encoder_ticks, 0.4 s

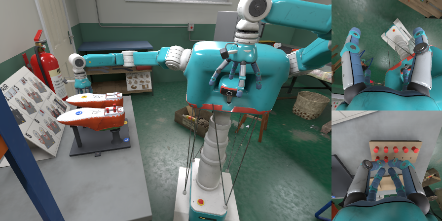R joints -47 68 55 78 -102 96 -11, 86 -778 72, -1 0 -100, -86 51 1, 13, tips 0 -14 123, 13 0 123, 0 13 123, -13 0 123. L joints 121 23 -70 82 -61 97 -2, 350 -56 326, 0 0 -100, 0 -100 0, 126, tips 0 73 123, 73 0 123, 0 -73 123, -73 0 123. Torso joints 409. Base. Camera 911 -198 535, -85 -12 -51, -16 99 2
1519,2819,2671,2932,893,3140,1923,13,0,-14,123,13,0,123,0,13,123,-13,0,123,3426,2310,1254,2976,1350,3156,2026,126,0,73,123,73,0,123,0,-73,123,-73,0,123,409,0,0,2048

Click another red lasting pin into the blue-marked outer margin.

1522,2816,2664,2933,890,3134,1924,14,0,-13,123,13,0,123,0,13,123,-13,0,122,3426,2309,1254,2975,1350,3156,2026,126,0,73,123,73,0,123,0,-73,123,-73,0,123,409,0,0,2048
